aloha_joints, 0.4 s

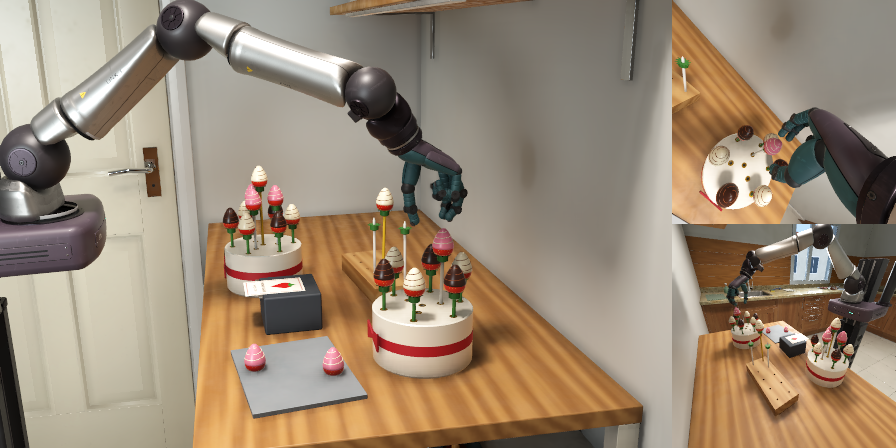R joints 14 54 -31 59 62 54 -69, 700 -254 256, 1 -1 -100, 98 19 1, 45, tips 15 17 124, 23 77 125, 6 78 125, -10 41 65, -21 40 59. Torso joints 780. Base. Camera 289 -1302 550, 22 94 -26, 97 -24 -3
[0.240, 0.939, -0.546, 1.022, 1.080, 0.945, -1.202, 0.47, 0.015, 0.017, 0.124, 0.023, 0.077, 0.125, 0.006, 0.078, 0.125, -0.010, 0.041, 0.065, -0.021, 0.040, 0.059, 0.780, 0.000, 0.000, 0.000]

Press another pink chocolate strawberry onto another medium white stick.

[0.338, 0.777, -0.483, 1.366, 1.120, 0.971, -1.597, 0.47, 0.015, 0.017, 0.124, 0.024, 0.076, 0.125, 0.006, 0.078, 0.125, -0.010, 0.041, 0.066, -0.021, 0.039, 0.059, 0.780, 0.000, 0.000, 0.000]
